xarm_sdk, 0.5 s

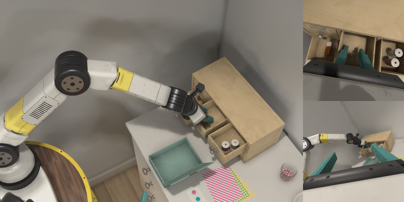R 451 -337 1242, 62 77 -18, 69 -64 -34, 110. L 796 -12 946, 53 1 -85, 2 -100 0, 33. Camera 304 -673 2350, 20 49 -85, 89 -46 -5
right.set_servo_cartesian([451.4, -337.0, 1242.2, -117.6, -67.7, -13.2])
right.set_gripper_position(850)
left.set_servo_cartesian([796.1, -12.2, 945.7, -179.8, -32.3, 0.8])
left.set_gripper_position(255)

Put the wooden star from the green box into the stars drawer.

right.set_servo_cartesian([451.0, -336.9, 1242.4, -117.7, -67.8, -13.1])
left.set_servo_cartesian([723.9, 4.1, 1025.9, -179.8, -38.2, -3.7])
left.set_gripper_position(564)
